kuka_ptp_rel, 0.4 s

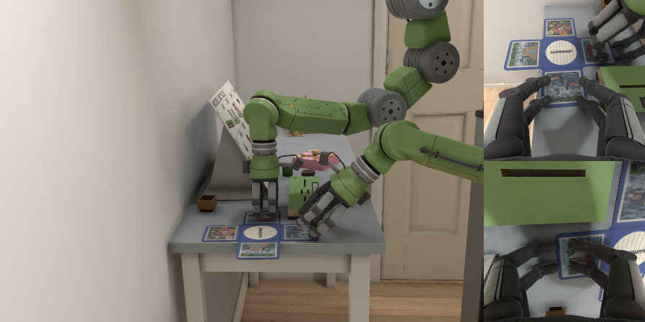R joints 4 -16 56 61 142 123 70, 484 -201 -1, 4 9 -100, 42 90 9, 21, tips 18 -19 130, 18 18 131, -18 18 131, -18 -18 130. L joints -40 -16 6 115 151 71 -97, 440 -58 28, 63 -34 -70, -48 -88 0, 42, tips 18 29 147, 18 -29 147, -18 -30 147, -18 29 146. Torso joints 706. Base. Camera 880 860 457, -29 -92 -27, -95 32 -5

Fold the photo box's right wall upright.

R: PTP_REL {A1 -0.15, A2 0.14, A3 -0.07, A4 -0.07, A5 0.01, A6 -0.03, A7 0.16}
R: GRIP(19.9)
R: SET_thumb({thumb_x 0.0, thumb_y 1.2, thumb_z 0.4})
L: GRIP(41.7)
